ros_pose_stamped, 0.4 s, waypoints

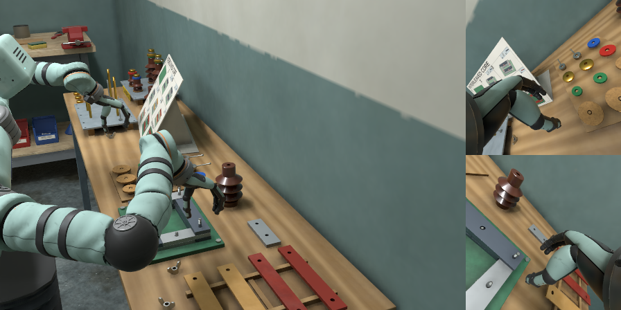R 558 -168 904, -1 0 -100, 100 0 -1, 54, tips 12 6 105, 18 72 105, 4 72 106. L 453 364 951, 0 0 -100, -97 -25 0, 53, tips 13 -7 104, 17 -72 105, 3 -72 105. Base. Camera 250 -1147 1493, 34 85 -40, 93 -37 -2
right_pose: {position: {x: 0.5577, y: -0.1678, z: 0.9037}, orientation: {x: -0.707, y: -0.707, z: 0.003, w: 0.003}}
right_gripper: {position: 0.0535}
right_thumb: {thumb_x: 0.0125, thumb_y: 0.0059, thumb_z: 0.1046}
right_index: {index_x: 0.0181, index_y: 0.0718, index_z: 0.1053}
right_middle: {middle_x: 0.0039, middle_y: 0.0722, middle_z: 0.1056}
left_pose: {position: {x: 0.4534, y: 0.3644, z: 0.9509}, orientation: {x: -0.790, y: 0.613, z: -0.001, w: 0.001}}
left_gripper: {position: 0.0525}
left_thumb: {thumb_x: 0.0128, thumb_y: -0.0067, thumb_z: 0.1045}
left_index: {index_x: 0.0173, index_y: -0.0720, index_z: 0.1053}
left_middle: {middle_x: 0.0031, middle_y: -0.0717, middle_z: 0.1053}
base: {forward: 0.0000, left: 0.0000, turn_left: 0.000}

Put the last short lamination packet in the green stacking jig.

right_pose: {position: {x: 0.6960, y: -0.1674, z: 0.8868}, orientation: {x: -0.707, y: -0.707, z: -0.001, w: -0.001}}
right_gripper: {position: 0.0541}
right_thumb: {thumb_x: 0.0126, thumb_y: 0.0053, thumb_z: 0.1046}
right_index: {index_x: 0.0181, index_y: 0.0720, index_z: 0.1053}
right_middle: {middle_x: 0.0039, middle_y: 0.0730, middle_z: 0.1056}
left_pose: {position: {x: 0.4529, y: 0.3645, z: 0.9511}, orientation: {x: -0.790, y: 0.613, z: -0.001, w: 0.001}}
left_gripper: {position: 0.0530}
left_thumb: {thumb_x: 0.0129, thumb_y: -0.0065, thumb_z: 0.1045}
left_index: {index_x: 0.0173, index_y: -0.0722, index_z: 0.1053}
left_middle: {middle_x: 0.0031, middle_y: -0.0719, middle_z: 0.1054}
